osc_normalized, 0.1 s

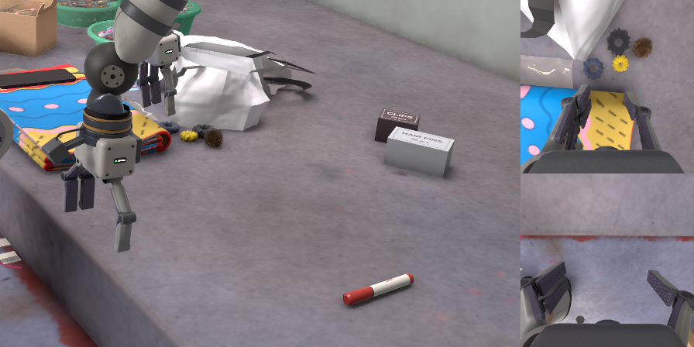R 259 -312 106, -5 0 -100, 0 -100 0, 120. L 628 150 85, 13 1 -99, 7 -100 0, 55. Camera -227 -1253 682, 57 71 -41, 80 -59 10

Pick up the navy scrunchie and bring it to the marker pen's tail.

[0.000, 0.000, 0.000, 0.000, 0.000, 0.000, -1.00, 0.039, 0.030, -0.020, -0.001, -0.009, 0.004, 0.08]
